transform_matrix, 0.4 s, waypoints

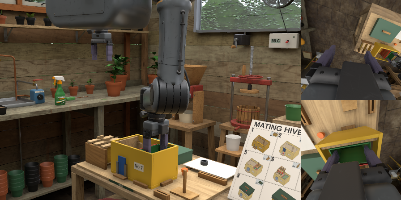R 255 -29 929, 0 0 -100, -100 9 0, 81. L 432 456 1264, 0 0 -100, 0 -100 0, 94. Base. Camera -721 -776 1338, 77 61 -17, 62 -78 1
right matrix: -0.095 -0.996 -0.001 0.255 -0.996 0.095 0.002 -0.029 -0.002 0.001 -1.000 0.929; gripper: 0.081
left matrix: 1.000 0.001 0.000 0.432 0.001 -1.000 0.000 0.456 0.000 0.000 -1.000 1.264; gripper: 0.094
base: 0.000 0.000 0.000

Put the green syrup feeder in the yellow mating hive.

right matrix: -0.095 -0.996 0.001 0.255 -0.996 0.095 0.003 -0.029 -0.003 -0.001 -1.000 0.920; gripper: 0.086
